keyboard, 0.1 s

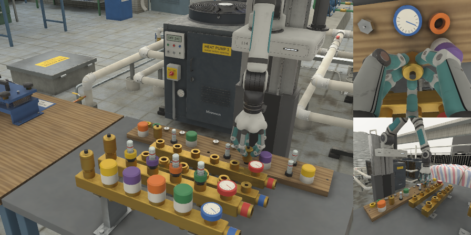R 242 638 1010, 0 100 0, 2 0 -100, 28, tips 0 -22 147, 22 -7 147, 13 19 146, -13 18 147, -20 -6 147. Base. Camera 712, 0 45 89, 100 0 0

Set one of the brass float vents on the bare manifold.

> a10 r16 s1 x15 thumb 0 -1 0
